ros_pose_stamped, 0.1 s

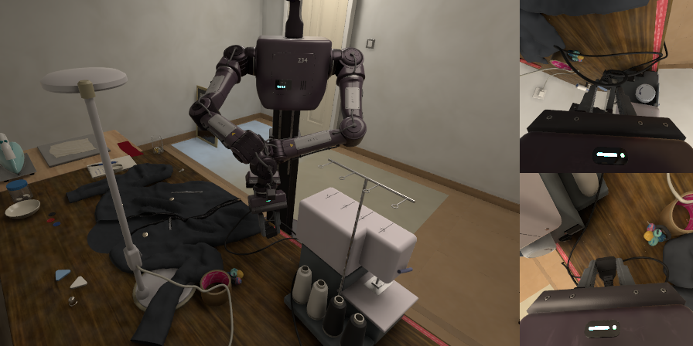R 613 -71 117, 28 14 -95, 30 -95 -5, 36. L 532 -88 149, 77 14 -62, -28 95 -14, 37. Camera 1312 -90 724, -87 -2 -50, -4 100 2
right_pose: {position: {x: 0.6128, y: -0.0708, z: 0.1168}, orientation: {x: -0.977, y: -0.145, z: -0.151, w: 0.050}}
right_gripper: {position: 0.0355}
left_pose: {position: {x: 0.5315, y: -0.0885, z: 0.1493}, orientation: {x: -0.159, y: 0.886, z: 0.002, w: 0.436}}
left_gripper: {position: 0.0370}

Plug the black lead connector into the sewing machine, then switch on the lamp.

right_pose: {position: {x: 0.6128, y: -0.0709, z: 0.1171}, orientation: {x: -0.977, y: -0.145, z: -0.150, w: 0.051}}
right_gripper: {position: 0.0257}
left_pose: {position: {x: 0.5439, y: -0.0856, z: 0.1397}, orientation: {x: -0.160, y: 0.886, z: 0.002, w: 0.436}}
